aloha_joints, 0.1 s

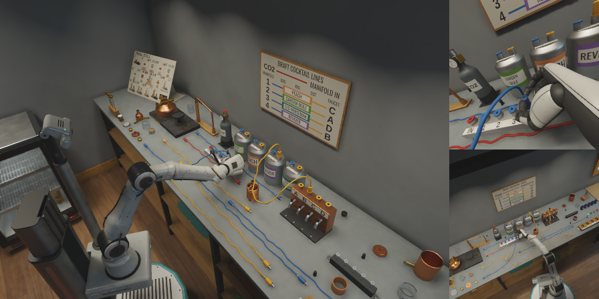R joints -22 30 94 95 32 -60, 714 452 864, -3 83 -55, 99 8 6, 3, tips 26 48 153, 26 79 156, 9 64 89, -14 60 80, -31 59 72. Torso joints 298. Base. Camera 446 -939 2029, 13 78 -61, 98 -21 -6
[-0.386, 0.516, 1.635, 1.656, 0.551, -1.047, 0.02, 0.026, 0.048, 0.153, 0.026, 0.079, 0.156, 0.009, 0.064, 0.089, -0.014, 0.060, 0.080, -0.031, 0.059, 0.072, 0.298, 0.000, 0.000, 0.000]

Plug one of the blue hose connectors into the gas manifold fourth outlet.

[-0.388, 0.537, 1.651, 1.707, 0.552, -1.109, 0.00, 0.029, 0.078, 0.137, 0.032, 0.051, 0.136, 0.009, 0.064, 0.090, -0.014, 0.062, 0.079, -0.031, 0.059, 0.072, 0.297, 0.000, 0.000, 0.000]
